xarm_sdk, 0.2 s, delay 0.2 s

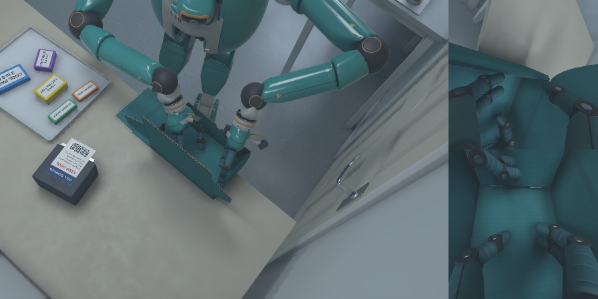R 485 165 873, 33 58 -74, 93 -33 15, 37, tips 0 -27 145, 12 26 147, -12 27 146. L 532 266 929, 59 0 -81, 81 4 59, 58, tips 0 39 145, 12 -36 146, -12 -38 147. Base. Camera 992 248 1963, -45 0 -89, -34 93 17
right.set_servo_cartesian([485.0, 164.7, 873.1, 168.5, -40.8, 77.8])
right.set_gripper_position(248)
right.move_thumb(0.0, -27.5, 145.3)
right.move_index(11.5, 26.2, 146.8)
right.move_middle(-11.5, 26.7, 146.4)
left.set_servo_cartesian([531.6, 266.3, 928.5, 144.1, 1.3, 91.8])
left.set_gripper_position(394)
left.move_thumb(0.0, 38.8, 145.5)
left.move_index(11.5, -35.7, 146.2)
left.move_middle(-11.5, -37.7, 146.6)
base.move(0.0, 0.0, 0.0)

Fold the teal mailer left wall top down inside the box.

right.set_servo_cartesian([484.6, 161.2, 860.9, 168.1, -39.2, 78.2])
right.set_gripper_position(304)
right.move_thumb(0.0, -35.9, 147.2)
right.move_index(11.5, 26.6, 146.9)
right.move_middle(-11.5, 26.2, 146.9)
left.set_servo_cartesian([540.1, 275.0, 924.1, 141.3, 0.5, 91.1])
left.set_gripper_position(289)
left.move_thumb(0.0, 39.5, 145.3)
left.move_index(11.5, -24.1, 145.2)
left.move_middle(-11.5, -37.3, 146.5)
base.move(0.1, 0.0, 0.0)
